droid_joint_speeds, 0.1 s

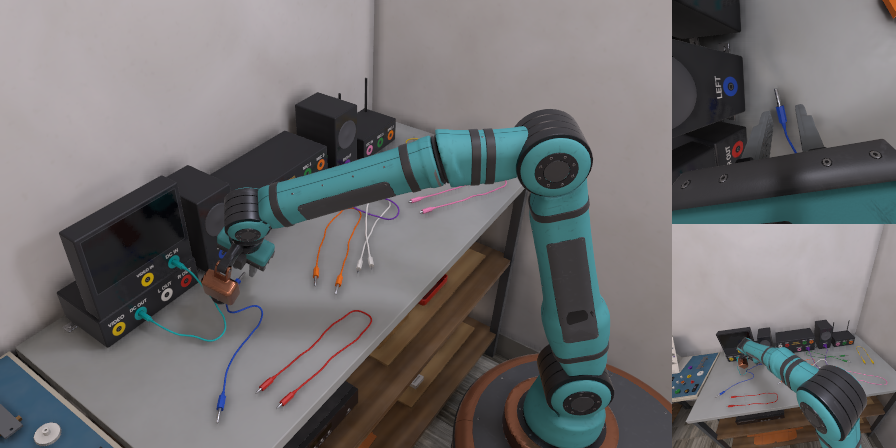R joints -30 11 99 -26 61 -58, 735 299 65, 35 -23 -91, -93 -20 -31, 29. Camera -19 1035 955, 46 -66 -60, -83 -56 -2

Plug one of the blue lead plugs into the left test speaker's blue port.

[-0.09, -0.05, 0.11, -0.37, -0.06, 1.44, 0.73]
